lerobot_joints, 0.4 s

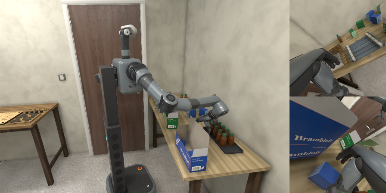R joints 13 58 -13 80 97 -95 -114, 456 -422 964, 11 6 -99, -41 91 1, 77, tips 17 0 124, 28 93 125, 6 94 125, -17 94 121. L joints -50 40 50 142 74 -72 -8, 298 477 1148, 0 0 -100, -100 10 0, 66, tips 17 -5 124, 27 -87 125, 6 -88 124, -16 -89 121. Torso joints 834. Base. Camera -238 -1138 1535, 33 89 -32, 93 -36 -3
{"right_j1.pos": 13.3, "right_j2.pos": 58.3, "right_j3.pos": -13.4, "right_j4.pos": 80.2, "right_j5.pos": 96.9, "right_j6.pos": -94.8, "right_j7.pos": -113.8, "right_grip.pos": 80, "right_thumb_x.pos": 16.5, "right_thumb_y.pos": 0.2, "right_thumb_z.pos": 123.7, "right_index_x.pos": 27.8, "right_index_y.pos": 92.7, "right_index_z.pos": 125.1, "right_middle_x.pos": 5.6, "right_middle_y.pos": 93.8, "right_middle_z.pos": 125.1, "right_ring_x.pos": -16.8, "right_ring_y.pos": 93.7, "right_ring_z.pos": 121.3, "left_j1.pos": -49.6, "left_j2.pos": 40.4, "left_j3.pos": 50.0, "left_j4.pos": 142.0, "left_j5.pos": 74.0, "left_j6.pos": -71.7, "left_j7.pos": -7.6, "left_grip.pos": 69, "left_thumb_x.pos": 17.0, "left_thumb_y.pos": -5.3, "left_thumb_z.pos": 123.7, "left_index_x.pos": 27.3, "left_index_y.pos": -87.5, "left_index_z.pos": 124.7, "left_middle_x.pos": 5.6, "left_middle_y.pos": -87.8, "left_middle_z.pos": 124.5, "left_ring_x.pos": -16.3, "left_ring_y.pos": -88.6, "left_ring_z.pos": 120.7, "t1.pos": 834.0, "forward.pos": 0.0, "left.pos": 0.0, "turn_left.pos": 0.0}

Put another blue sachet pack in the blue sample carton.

{"right_j1.pos": 13.1, "right_j2.pos": 57.4, "right_j3.pos": -13.9, "right_j4.pos": 79.1, "right_j5.pos": 96.2, "right_j6.pos": -93.9, "right_j7.pos": -114.4, "right_grip.pos": 73, "right_thumb_x.pos": 16.5, "right_thumb_y.pos": 5.2, "right_thumb_z.pos": 123.7, "right_index_x.pos": 27.3, "right_index_y.pos": 88.7, "right_index_z.pos": 125.1, "right_middle_x.pos": 5.6, "right_middle_y.pos": 88.8, "right_middle_z.pos": 125.1, "right_ring_x.pos": -16.3, "right_ring_y.pos": 88.7, "right_ring_z.pos": 121.3, "left_j1.pos": -49.6, "left_j2.pos": 40.4, "left_j3.pos": 50.0, "left_j4.pos": 142.1, "left_j5.pos": 74.0, "left_j6.pos": -71.7, "left_j7.pos": -7.5, "left_grip.pos": 69, "left_thumb_x.pos": 17.1, "left_thumb_y.pos": -4.8, "left_thumb_z.pos": 123.7, "left_index_x.pos": 27.2, "left_index_y.pos": -87.3, "left_index_z.pos": 124.6, "left_middle_x.pos": 5.6, "left_middle_y.pos": -87.5, "left_middle_z.pos": 124.5, "left_ring_x.pos": -16.1, "left_ring_y.pos": -88.9, "left_ring_z.pos": 121.5, "t1.pos": 834.0, "forward.pos": 0.0, "left.pos": 0.0, "turn_left.pos": 0.0}
